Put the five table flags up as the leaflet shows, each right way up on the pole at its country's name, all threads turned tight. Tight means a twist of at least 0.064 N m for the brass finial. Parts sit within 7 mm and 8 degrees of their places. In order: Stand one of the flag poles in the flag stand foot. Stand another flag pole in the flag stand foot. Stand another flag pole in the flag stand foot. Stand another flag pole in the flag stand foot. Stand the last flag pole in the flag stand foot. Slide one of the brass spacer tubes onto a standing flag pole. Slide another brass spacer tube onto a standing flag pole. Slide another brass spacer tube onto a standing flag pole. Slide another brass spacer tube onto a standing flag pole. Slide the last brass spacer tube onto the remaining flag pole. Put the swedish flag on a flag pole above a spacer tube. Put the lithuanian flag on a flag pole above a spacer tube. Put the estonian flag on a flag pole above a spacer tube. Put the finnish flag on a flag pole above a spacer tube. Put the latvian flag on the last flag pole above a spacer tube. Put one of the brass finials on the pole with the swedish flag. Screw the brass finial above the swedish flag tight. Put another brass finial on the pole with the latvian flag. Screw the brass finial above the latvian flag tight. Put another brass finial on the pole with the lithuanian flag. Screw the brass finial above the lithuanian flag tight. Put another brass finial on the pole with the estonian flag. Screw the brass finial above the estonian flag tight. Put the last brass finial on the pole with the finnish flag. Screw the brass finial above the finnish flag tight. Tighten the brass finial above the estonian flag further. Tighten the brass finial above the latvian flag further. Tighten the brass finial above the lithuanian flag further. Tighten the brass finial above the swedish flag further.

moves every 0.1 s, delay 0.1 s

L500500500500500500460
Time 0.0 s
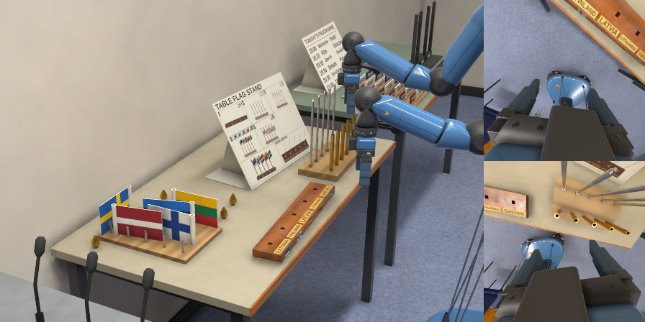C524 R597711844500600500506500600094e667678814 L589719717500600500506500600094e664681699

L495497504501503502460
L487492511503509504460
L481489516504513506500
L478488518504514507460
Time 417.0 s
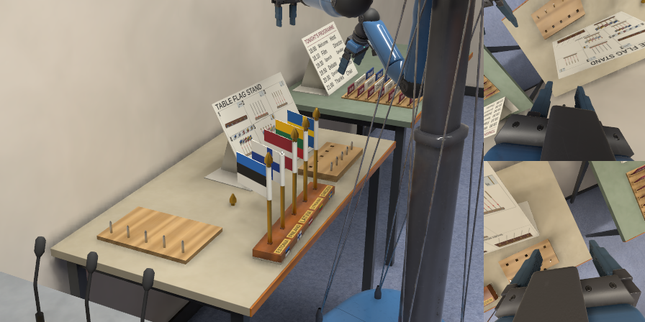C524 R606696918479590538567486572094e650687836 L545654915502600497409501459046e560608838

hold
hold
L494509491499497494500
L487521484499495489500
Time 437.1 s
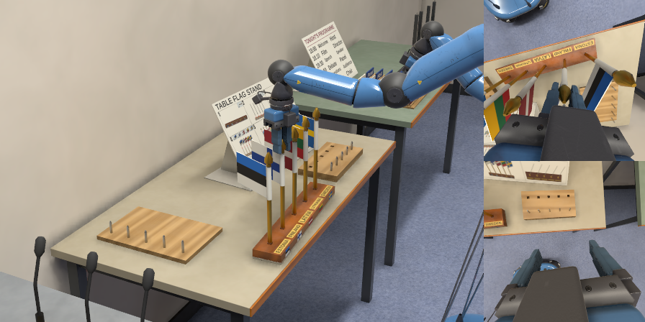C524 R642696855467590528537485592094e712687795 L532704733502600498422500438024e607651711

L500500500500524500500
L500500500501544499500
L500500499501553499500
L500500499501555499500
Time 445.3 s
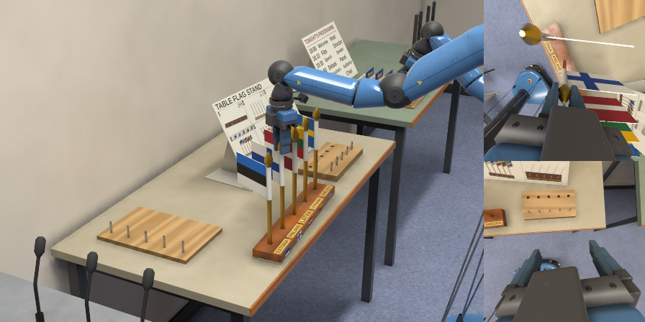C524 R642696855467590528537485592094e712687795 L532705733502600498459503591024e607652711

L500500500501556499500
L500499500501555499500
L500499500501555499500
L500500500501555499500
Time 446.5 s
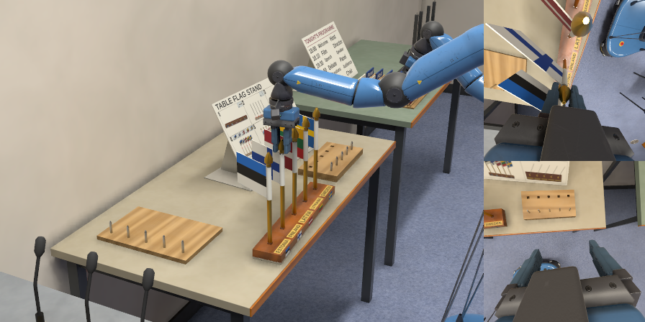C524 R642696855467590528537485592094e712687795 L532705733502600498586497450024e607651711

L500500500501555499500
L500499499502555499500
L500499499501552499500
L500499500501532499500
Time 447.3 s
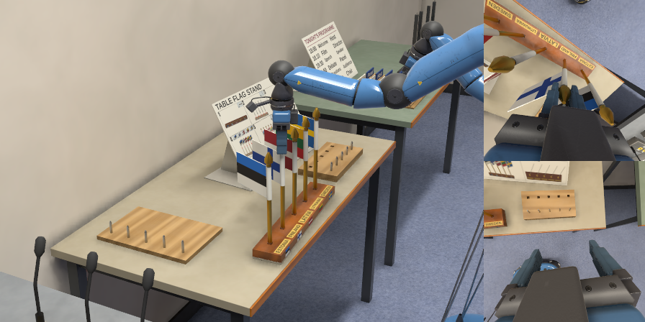C524 R642696855467590528537485592094e712687795 L532705733502600498492498400024e608652711

hold
hold
hold
hold
hold
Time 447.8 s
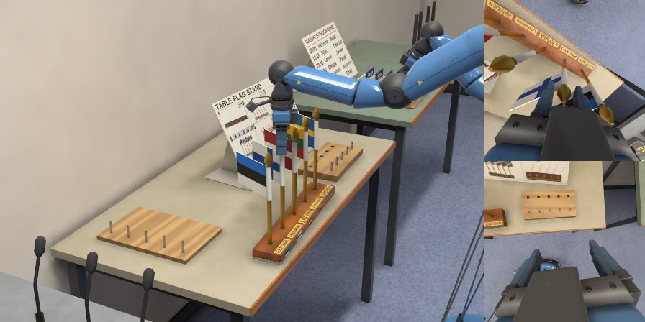C524 R642696855467590528537485592094e712687795 L532705733502600498492498400045e607652711

L500500500500496500500
L500500500500477500500
L501500500499456501500
L501500500499447501500
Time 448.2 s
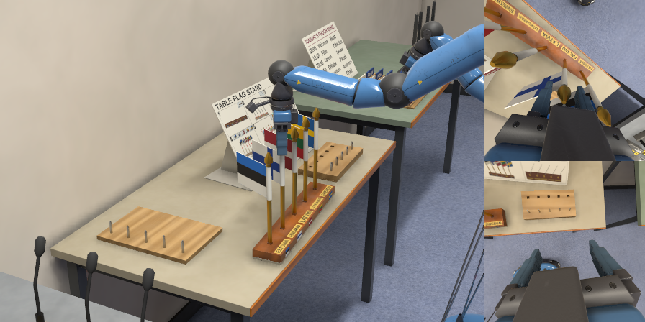C524 R642696855467590528537485592094e712687795 L532705733502600498507498400046e607651711

L501500500499445501500
L500499499499445501500
L500499500498445501500
L500500500498445501500
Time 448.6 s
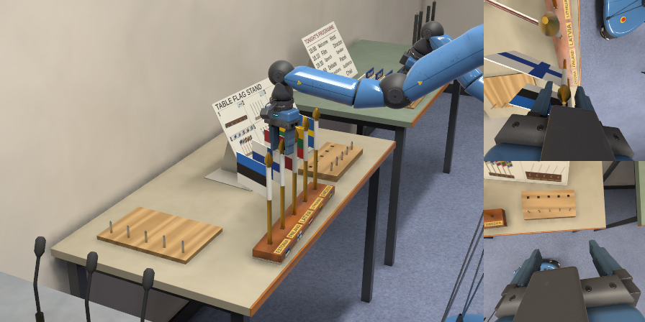C524 R642696855467590528537485592094e712687795 L532705733502600498578497437046e608652711

L500500500499445502500
L500500500499445502500
L501500500499445501500
L501499500499445501500
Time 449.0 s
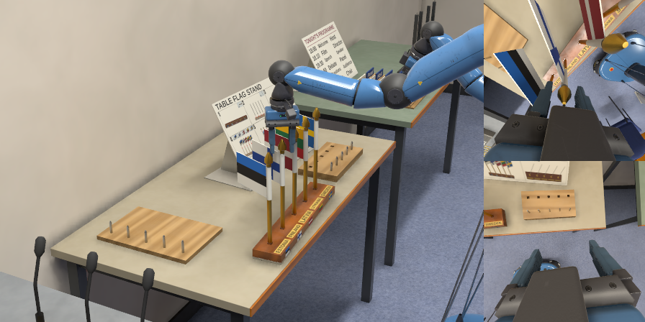C524 R642696855467590528537485592094e712687795 L532705733502600498599499516046e608652711

L500499500499444501500
L500500500499445501500
L500500500499445501500
L500500500499445501500
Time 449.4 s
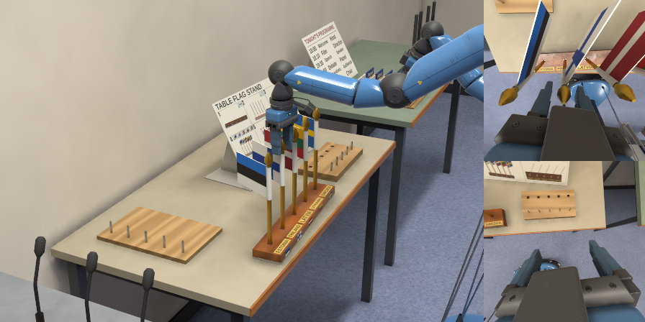C524 R642696855467590528537485592094e712687795 L532705733502600498554501584046e607652711

L500499500499445502500
L501499499499445502500
L501500500499445501500
L500500500499445501500
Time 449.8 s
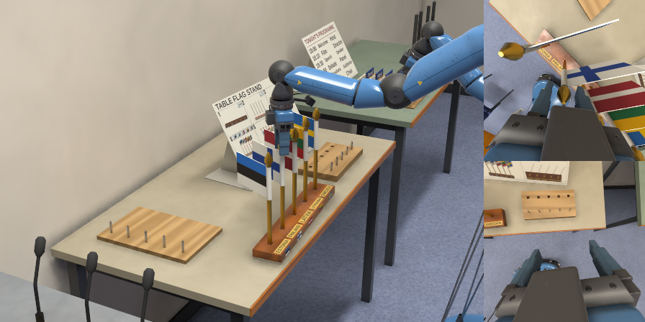C524 R642696855467590528537485592094e712687795 L532705733502600498473503596046e608652711

L500499500499445501500
L500500500499445501500
L500500500499445502500
L500499500499445502500
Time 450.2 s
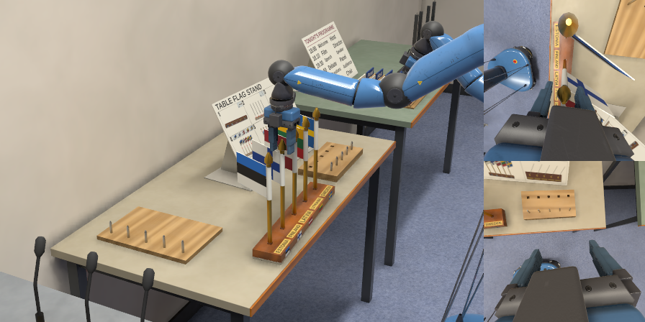C524 R642696855467590528537485592094e712687795 L532705733502600498410503544046e607651711

L501499500499445501500
L500499500499445501500
L500500500499448501460
L500500500499468501460
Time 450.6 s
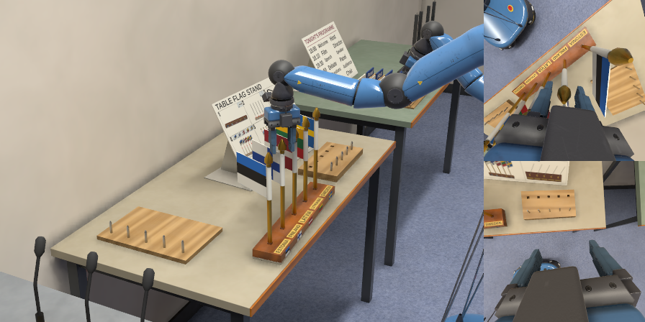C524 R642696855467590528537485592094e712687795 L532705733502600498407501463046e607652711

L500500499500489500460
L500500500500498500464
hold
hold
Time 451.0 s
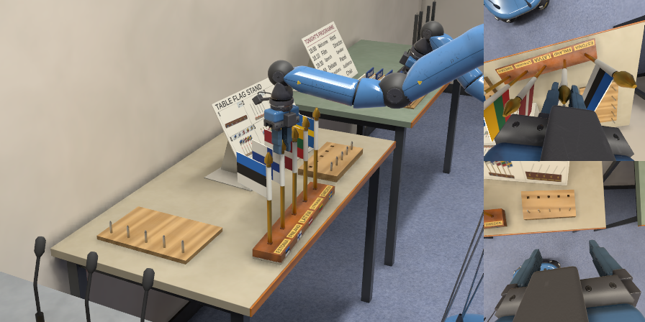C524 R642696855467590528537485592094e712687795 L532705733502600498422500438024e607651711

L501500500500505500500
L501500500501524500500
L500500500501544499500
L500500499501553499500
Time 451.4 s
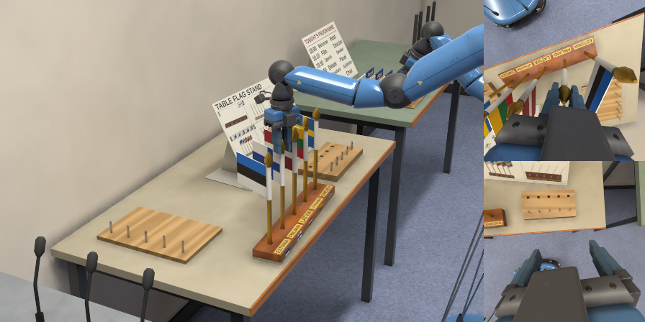C524 R642696855467590528537485592094e712687795 L532705733502600498413500451024e608652711

L500500500501555499500
L500500500501555499500
L500500500501555499500
L500500500501555498500
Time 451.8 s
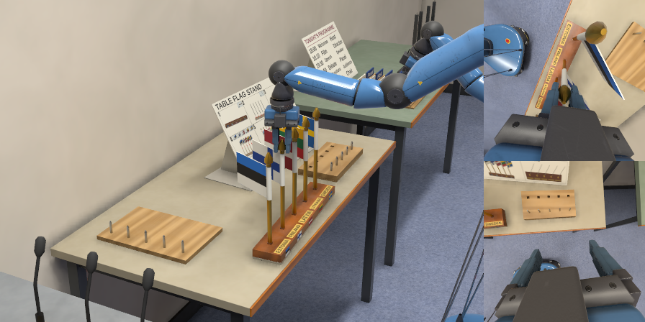C524 R642696855467590528537485592094e712687795 L532705733502600498405502530024e608652711

L500500500501555498500
L500500500501555499500
L500500499501555499500
L500500500501556499500
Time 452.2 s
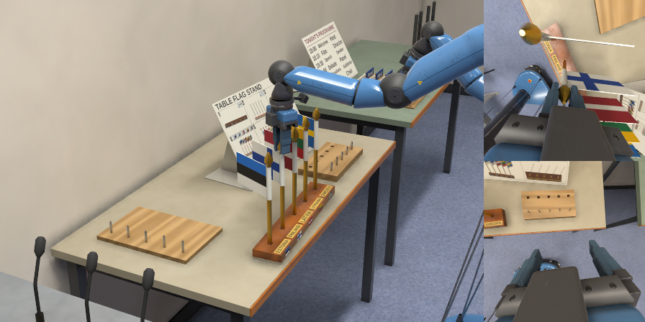C524 R642696855467590528537485592094e712687795 L532705733502600498459503591024e608652711

L500500500501556499500
L500500500501555499500
L500500500501555499500
L500500500501555499500
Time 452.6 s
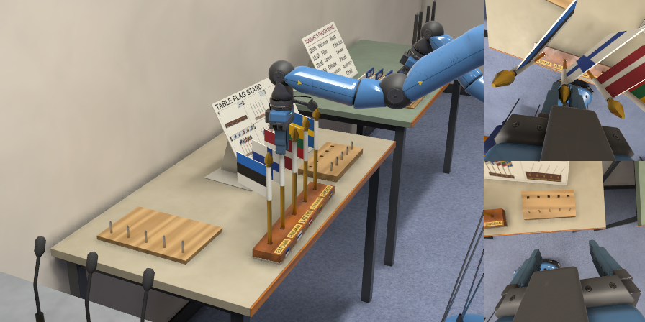C524 R642696855467590528537485592094e712687795 L532705733502600498540501591024e608652711

L500500500501555499500
L500500500501555499500
L500500500501555499500
L500500500501555499500
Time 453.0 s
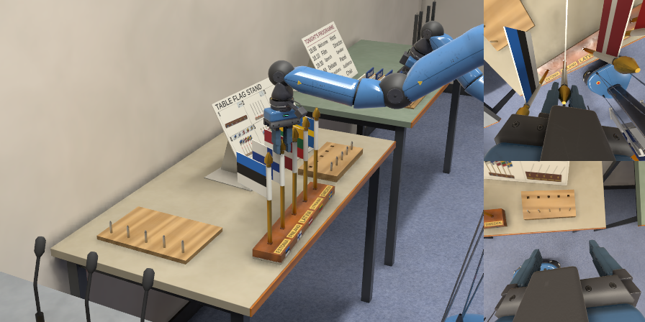C524 R642696855467590528537485592094e712687795 L532705733502600498595499531024e608652711

L500500500501555499500
L500500500501556499500
L501500500501556499500
L501500500501555499500
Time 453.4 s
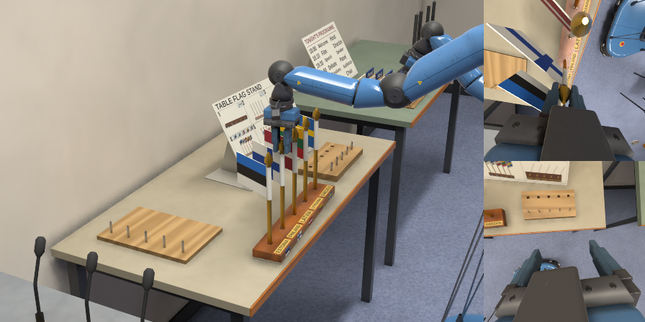C524 R642696855467590528537485592094e712687795 L532705733502600498591497459024e607651711

L500500499501555499500
L500500499501555499500
L500500500501551499500
L500500500500532499500
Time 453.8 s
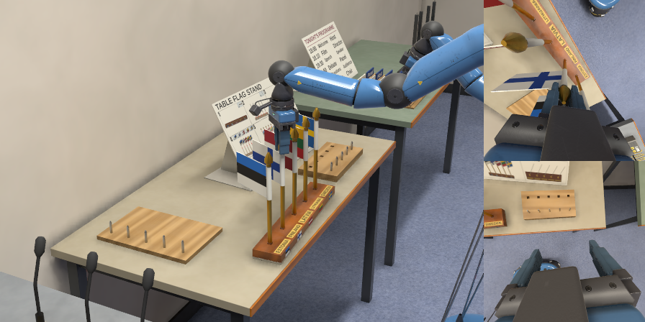C524 R642696855467590528537485592094e712687795 L532705733502600498520498402024e608652711

L500500500500511500500
hold
hold
hold
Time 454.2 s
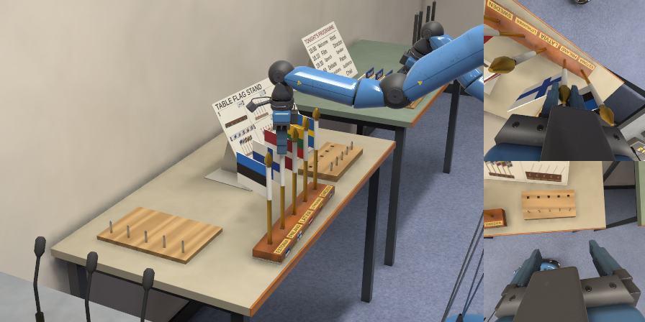C524 R642696855467590528537485592094e712687795 L532705733502600498492498400024e608652711

hold
hold
L499501500
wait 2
L500501500500500500522
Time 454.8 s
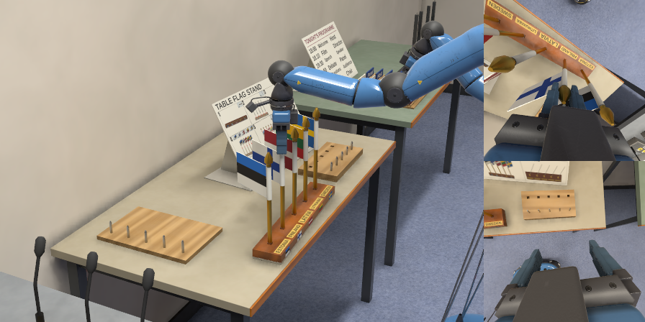C524 R642696855467590528537485592094e712687795 L532705733502600498492498400024e607651711

hold
hold
hold
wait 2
L500499500500497500500
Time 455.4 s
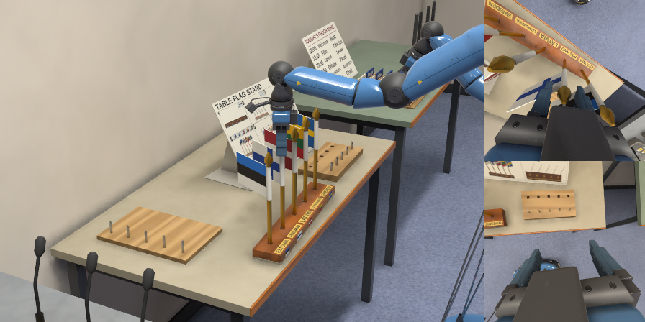C524 R642696855467590528537485592094e712687795 L532705733502600498492498400046e607651711

L500498500500479501500
L500498500499459501500
L500499500499450501500
L500499500499449501500
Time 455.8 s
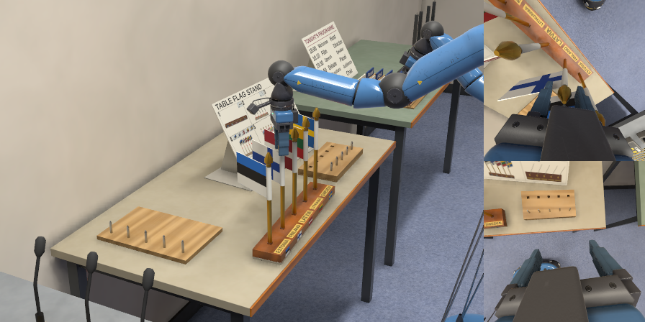C524 R642696855467590528537485592094e712687795 L532705733502600498524497403046e607651711

L500500500499449501500
L500500500499453501460
L500500500499471501460
L500499500500490500460
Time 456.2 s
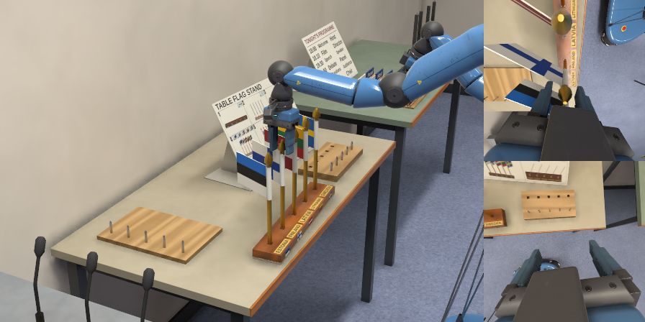C524 R642696855467590528537485592094e712687795 L532705733502600498584497446046e607651711

hold
L500500499500500500466
hold
hold
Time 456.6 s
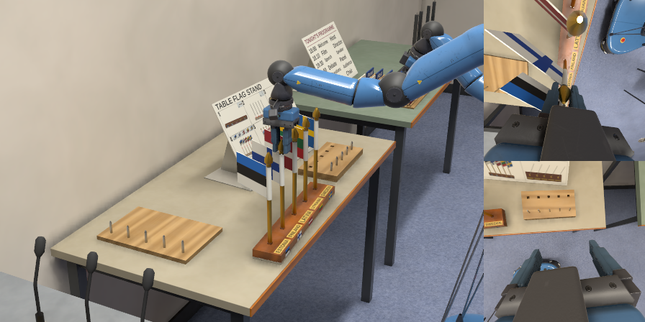C524 R642696855467590528537485592094e712687795 L532705733502600498589497454024e607651711

L500500500
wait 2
L501501499501519500500
L502503497502539500500
L504504496502546501500
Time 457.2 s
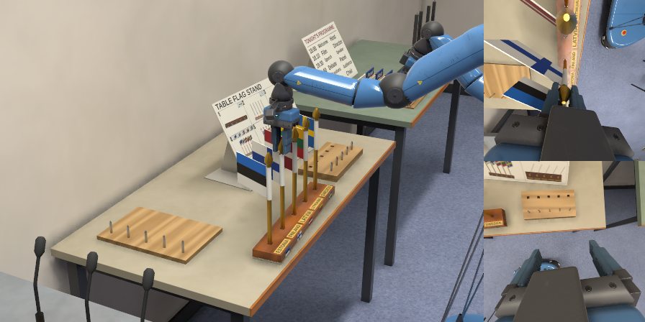C524 R642696855467590528537485592094e712687795 L532705733502600499578498437024e607651711

L504505496502545501500
L502505498501542501500
L500505499500538500500
L500505500500533499500
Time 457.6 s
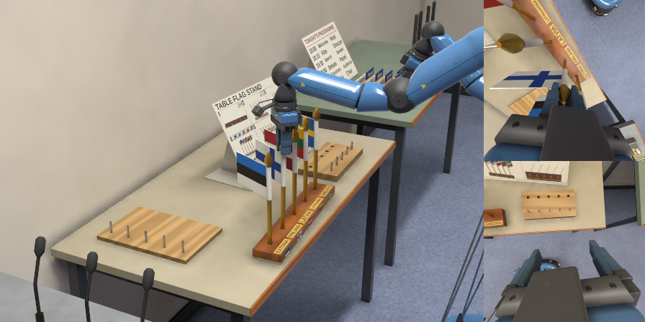C524 R642696855467590528537485592094e712687795 L533705732500600500524500403024e609654709

L500505500500527499500
L500504500500516500500
hold
L500504500500502500500
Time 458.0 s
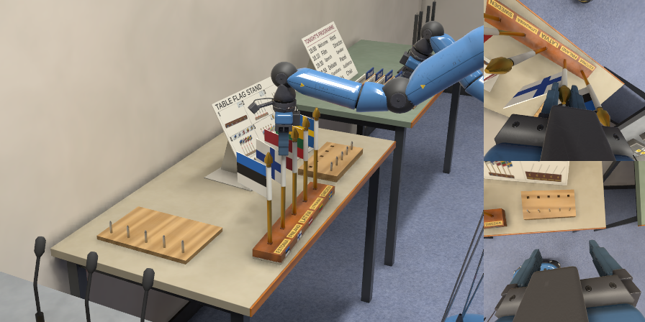C524 R642696855467590528537485592094e712687795 L533705732500600500493500400024e609654709

hold
L500504500500501500522
hold
hold
hold
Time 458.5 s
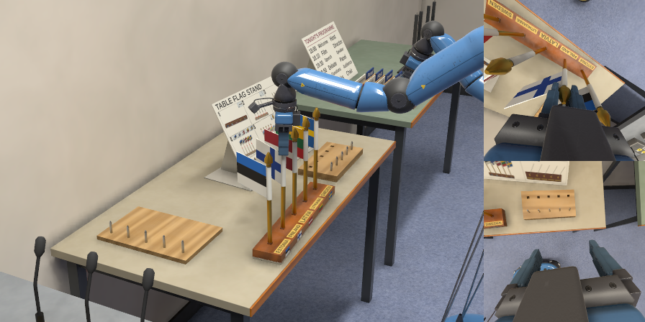C524 R642696855467590528537485592094e712687795 L533705732500600500493500400024e609655710

hold
hold
L501497500
L501487500
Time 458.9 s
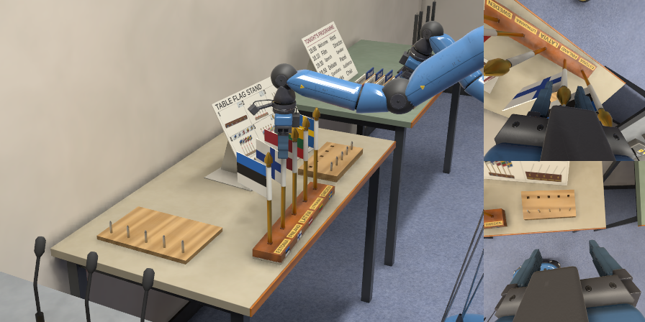C524 R641696855467590528537485592094e712687795 L533706732500600500492500400046e610655709

L500477500
L500472500
L500471499
L497472496500492500500
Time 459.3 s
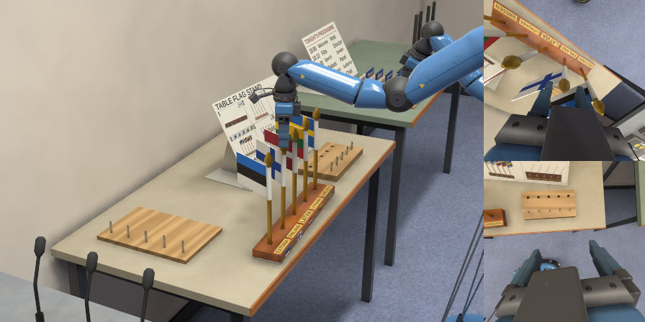C524 R642696855467590528537485592094e712687795 L533696732500600500492500400046e609654710

L493474491500482500500
L490483484499472500500
L489492480499464500500
L488497478499461500500
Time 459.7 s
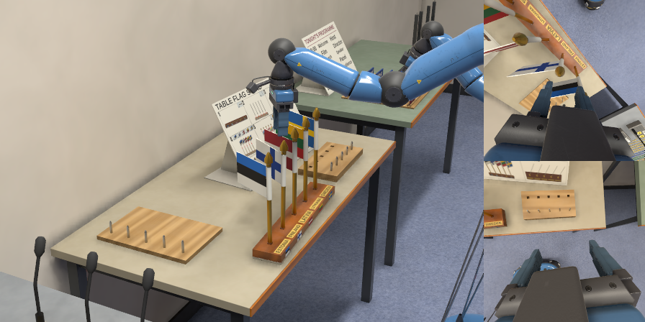C524 R642696855467590528537485592094e712687795 L530687727500600499524499403046e605650709

L488500477499460499500
L489502477499459500500
L490505478498460500500
L490511479498463500500
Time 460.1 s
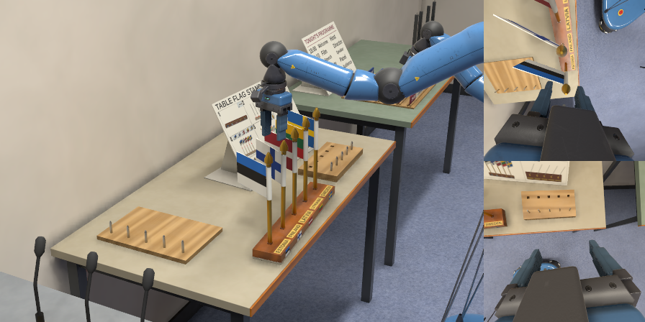C524 R642696855467590528537485592094e712687795 L525688717501600498576498435046e602646704

L491517482499468501500
L495525489500480501500
L499529497
L501528500
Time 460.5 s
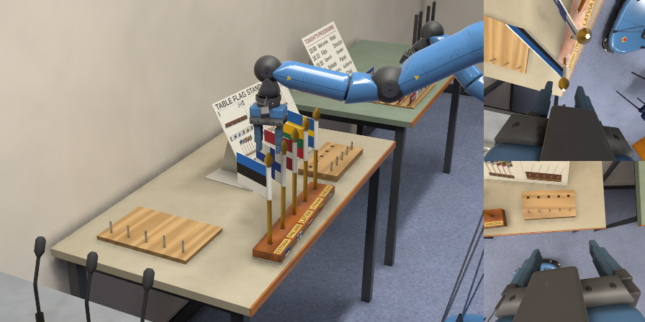C524 R642696855467590528537485592094e712687795 L522697710502600498595497469046e600644701

L501523501499501500460
L500513501499500500460
L500504500500500500460
hold
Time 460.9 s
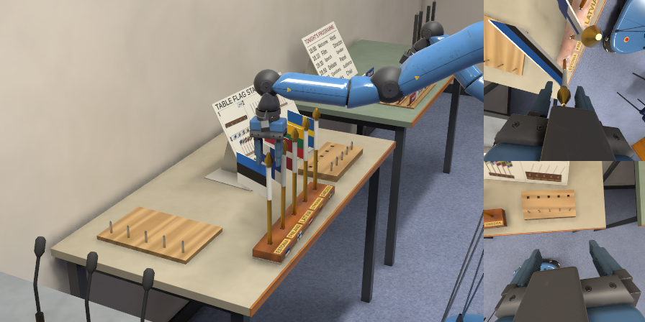C524 R642696855467590528537485592094e712687795 L522705710502600497595497469039e600644701

L501499500500500500468
hold
L500499500
hold
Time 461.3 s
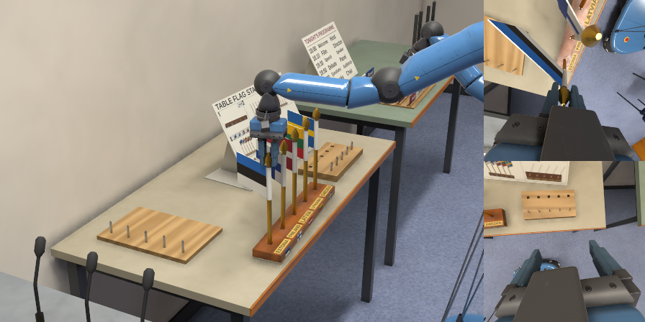C524 R642696855467590528537485592094e712687795 L522705710502600497595497469023e600644701

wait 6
L500498500
hold
hold
L502500499501520501500
L504501498501539501500
